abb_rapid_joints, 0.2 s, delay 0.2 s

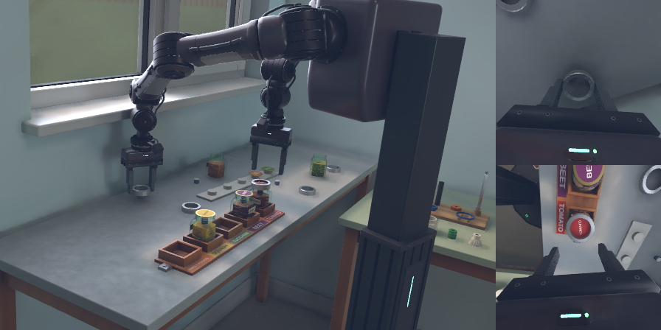R joints 99 1 -122 110 -57 -2 -104, 320 24 953, 0 0 -100, 87 50 0, 70. L joints 74 31 -106 54 -62 3 105, 570 285 855, 0 0 -100, 17 98 0, 55. Torso joints 854. Base. Camera -722 1136 1421, 68 -67 -29, -68 -73 9
T_ROB_R: MoveAbsJ [99.1,1.3,-121.6,110.3,-57.2,-2.0,-103.8], vmax, fine, tool0;
T_ROB_R: g_MoveTo 69.8;
T_ROB_L: MoveAbsJ [73.8,31.1,-106.3,53.8,-61.7,2.7,105.5], vmax, fine, tool0;
T_ROB_L: g_MoveTo 54.9;
Set_torso [853.6];
Set_base [0.0,0.0,0.0];

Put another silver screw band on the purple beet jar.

T_ROB_R: MoveAbsJ [100.4,23.2,-125.5,118.2,-57.6,-5.8,-88.3], vmax, fine, tool0;
T_ROB_L: MoveAbsJ [74.3,31.0,-107.8,53.9,-60.9,3.6,106.1], vmax, fine, tool0;
T_ROB_L: g_MoveTo 45.3;
Set_torso [855.0];
Set_base [-0.2,0.1,0.0];
